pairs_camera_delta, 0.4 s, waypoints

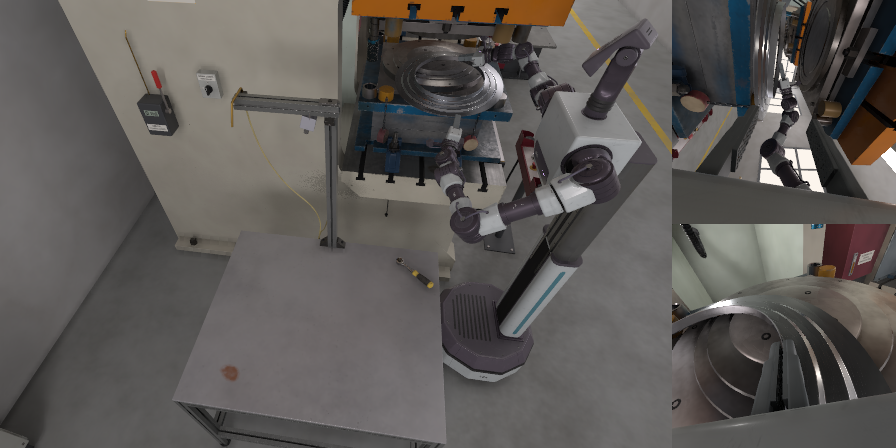R 604 -820 1842, -77 -18 61, 53 -72 46, 2. L 483 -408 1512, 30 -78 55, 6 -56 -82, 63. Camera 2118, 0 -66 -75

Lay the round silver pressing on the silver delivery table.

R: position x=-25 y=+37 z=-27 rotation rx=+0.2 ry=-4.5 rz=-6.2 grip=-2 | L: position x=-13 y=-20 z=+87 rotation rx=+0.7 ry=+1.5 rz=-7.6 grip=-1
